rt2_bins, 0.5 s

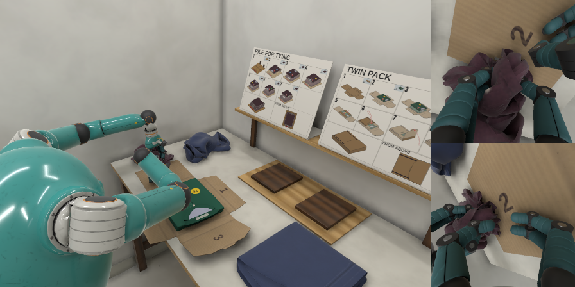R 519 259 27, 51 44 -74, -55 -50 -67, 23, tips 0 -21 130, 12 20 130, -12 19 130. L 565 322 35, 4 -8 -100, -99 -12 -3, 6, tips 0 15 144, 12 -7 145, -12 -9 146. Base. Camera -79 -715 757, 63 62 -47, 70 -72 -1

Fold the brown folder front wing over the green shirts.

0 128 128 128 128 128 128 202 128 128 128 128 128 128 128 129 129 129 122 135 128 130 126 255 128 128 128 128 128 128 128 128 128 128 128 128
